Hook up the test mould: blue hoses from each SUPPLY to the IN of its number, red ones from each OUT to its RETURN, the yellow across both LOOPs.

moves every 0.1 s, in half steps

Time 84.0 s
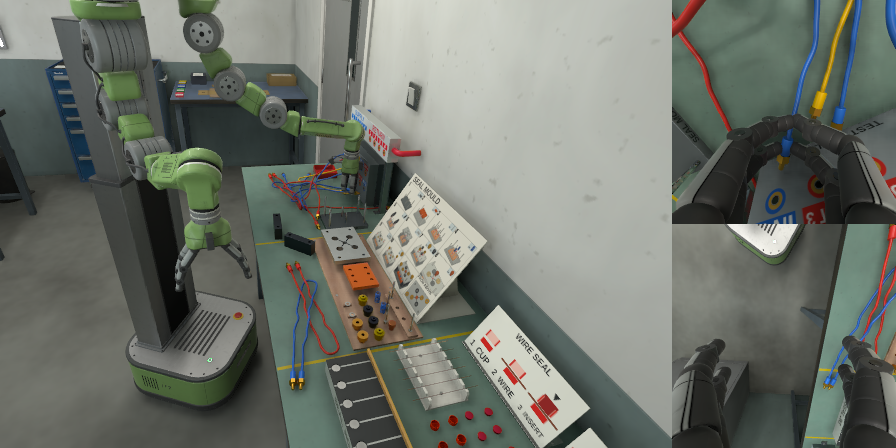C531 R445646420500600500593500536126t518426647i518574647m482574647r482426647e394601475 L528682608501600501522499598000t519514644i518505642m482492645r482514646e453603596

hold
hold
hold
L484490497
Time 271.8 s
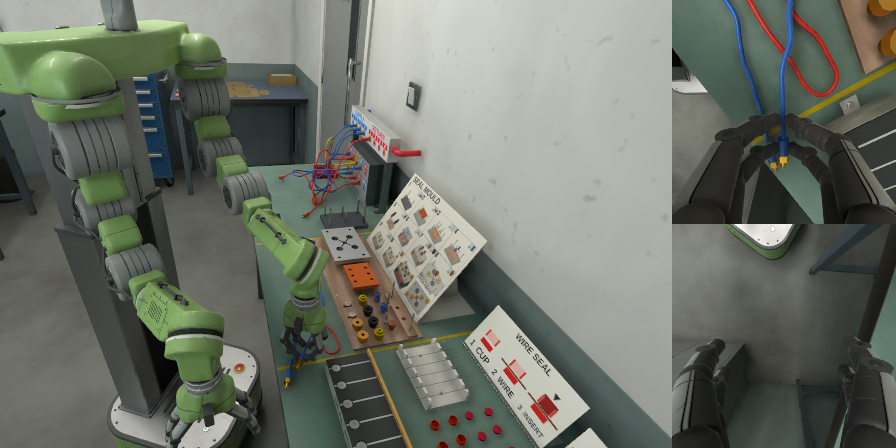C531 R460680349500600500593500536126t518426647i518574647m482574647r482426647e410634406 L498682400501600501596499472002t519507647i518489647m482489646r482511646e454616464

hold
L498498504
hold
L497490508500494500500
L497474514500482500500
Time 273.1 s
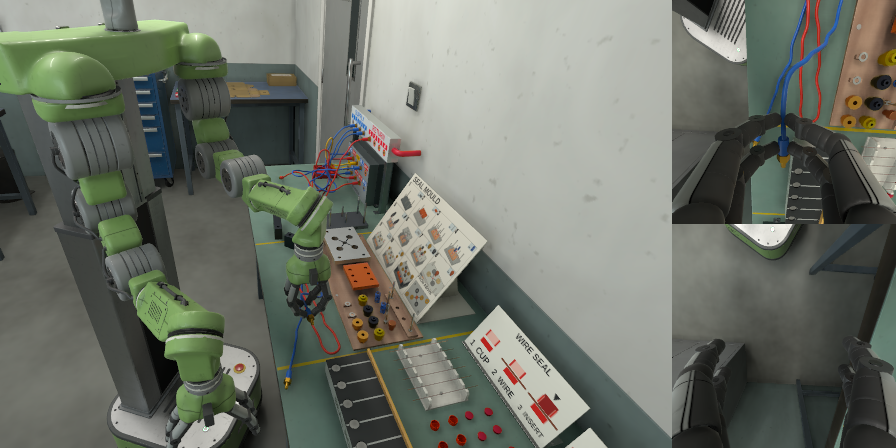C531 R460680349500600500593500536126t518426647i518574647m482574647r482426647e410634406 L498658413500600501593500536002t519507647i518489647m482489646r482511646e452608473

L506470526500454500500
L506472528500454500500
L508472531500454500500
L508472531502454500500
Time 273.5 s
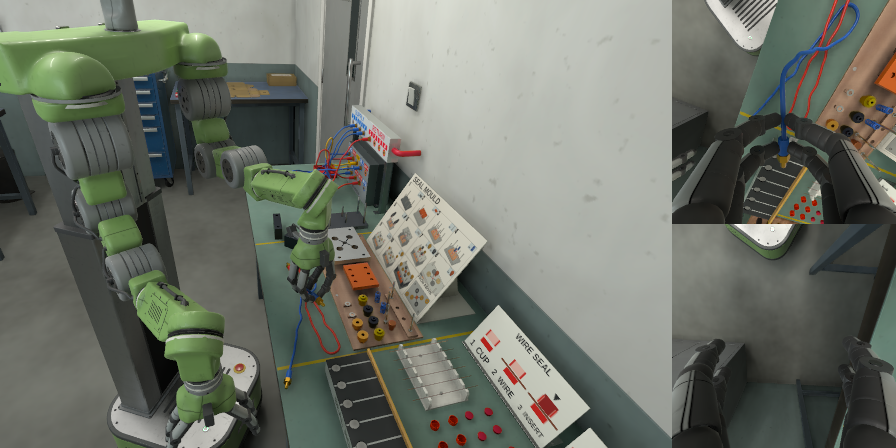C531 R460680349500600500593500536126t518426647i518574647m482574647r482426647e410634406 L500652418500600500575500566002t519507647i518489647m482489646r482511646e452603477

L508472529502454500500e503484512
L508472529500454500500e505492512
L508472531500454500500e505494514
L508472531500454502500
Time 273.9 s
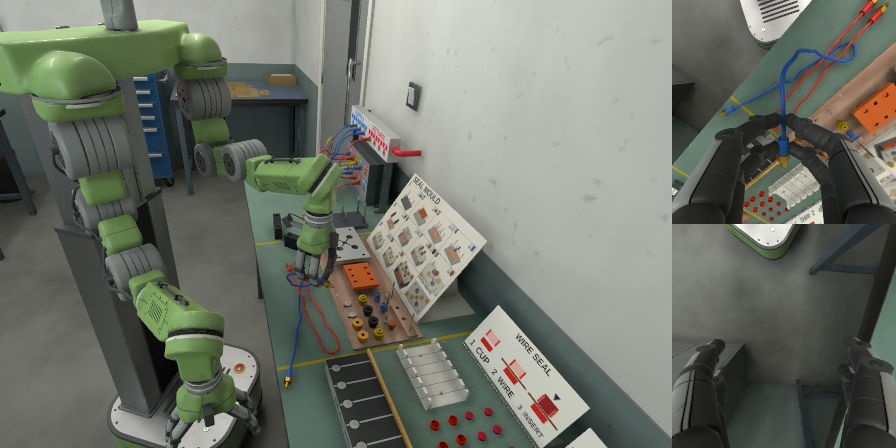C531 R460680349500600500593500536126t518426647i518574647m482574647r482426647e410634406 L502646424500600500547500588002t518507647i518489647m482489646r482511646e452601480

L508474527500458502500e505486510
L507478522500464500500e503494508
L505484516500476500500e504498504
L501492508500490500500
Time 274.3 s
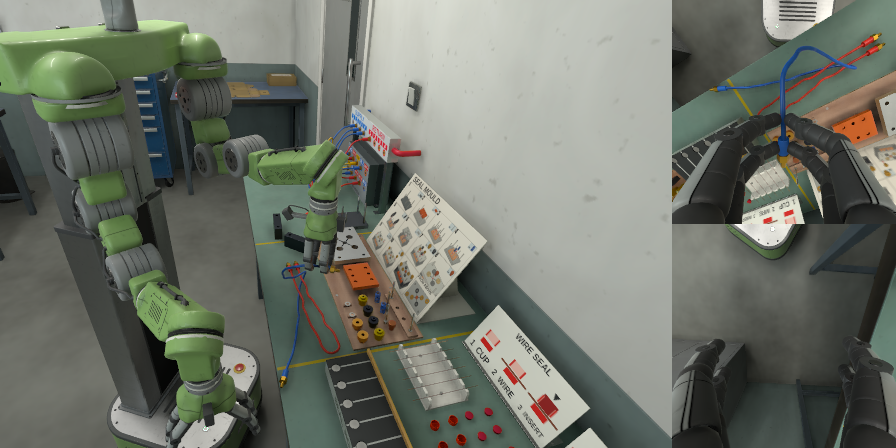C531 R460680349500600500593500536126t518426647i518574647m482574647r482426647e410634406 L504642429499600500522500597002t518507647i518489647m482489646r482511646e453599483

L498498504
hold
hold
hold
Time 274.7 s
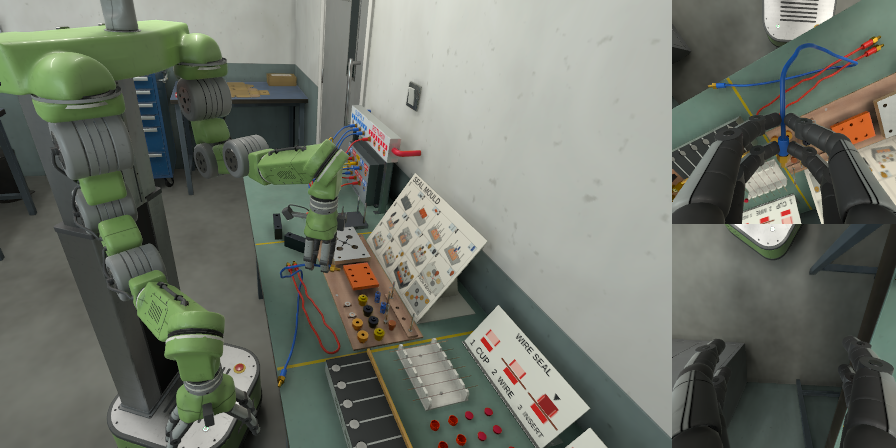C531 R460680349500600500593500536126t518426647i518574647m482574647r482426647e410634406 L504642429499600500521500598002t518507647i518489647m482489646r482511646e453599483

hold
B499502500
B495509500
B489518500
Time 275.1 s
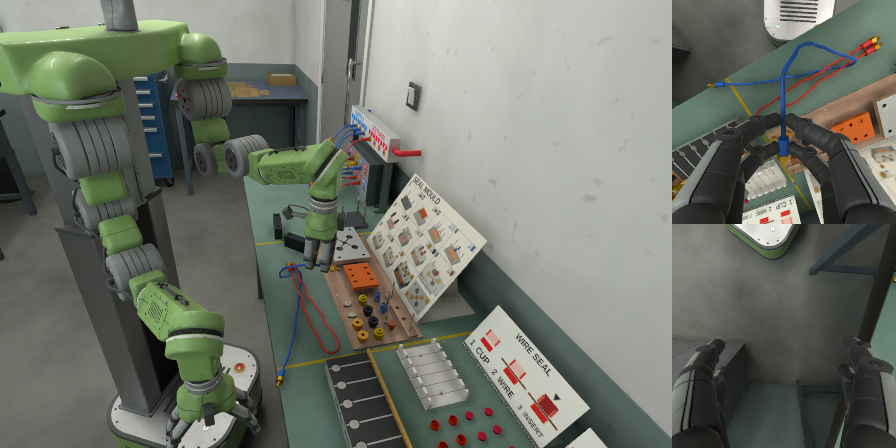C531 R460680350500600500593500536126t518426647i518574647m482574647r482426647e409634407 L504642430499600500522500598002t518507647i518489647m482489646r482511646e452599485

B483527500
B479536500
B475544500
B471549500
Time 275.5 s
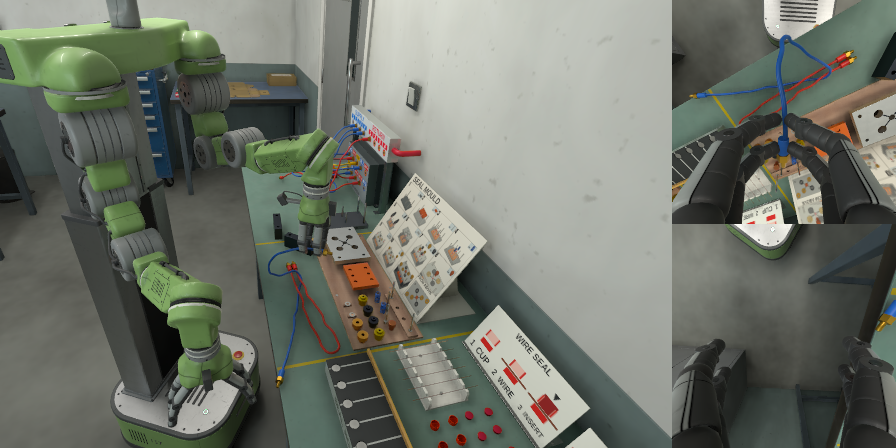C531 R454680368500600500593500536126t518426647i518574647m482574647r482426647e404634424 L498641448499600500522500598002t518507647i518489647m482489646r482511646e447599502

B469552500
B467555500
B467556500
L498498502 B467556500
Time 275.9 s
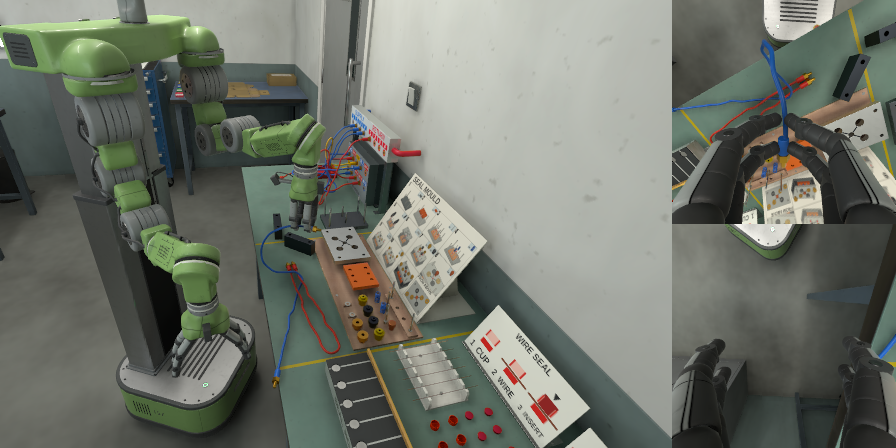C531 R446680395500600500593500536126t518426647i518574647m482574647r482426647e396634451 L490642474499600500522500598002t518507647i518489647m482489646r482511646e439599528

B469554500
B471550500
B474544500
B478537500
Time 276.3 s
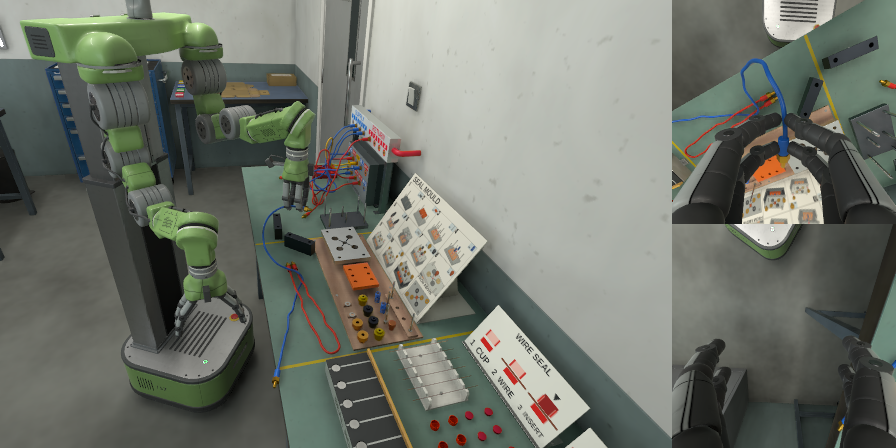C531 R440680417500600500593500536126t518426647i518574647m482574647r482426647e389634475 L484641497499600500522500598002t518507647i518489647m482489646r482511646e432599553

B483529500
B488520500
B493511500
hold
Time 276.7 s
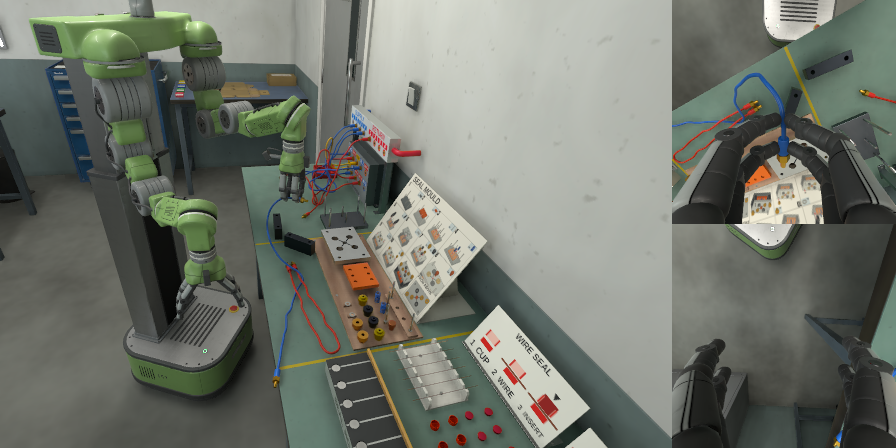C531 R436679431500600500593500536126t518426647i518574647m482574647r482426647e386634486 L480641511499600500522501598002t518507647i518489647m482489646r482511646e429599563

L498500496502500500500
hold
hold
hold
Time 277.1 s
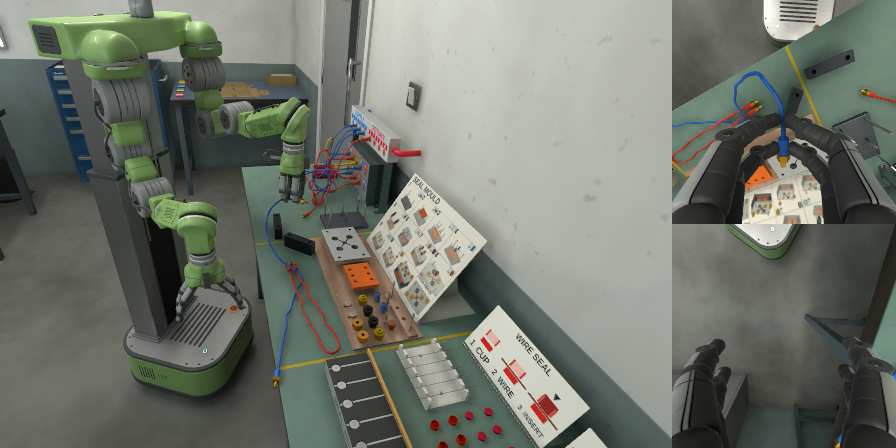C531 R436680429500600500593500536126t518426647i518574647m482574647r482426647e386634486 L480642509499600501521500598002t518507647i518489647m482489646r482511646e428599563

hold
hold
hold
hold
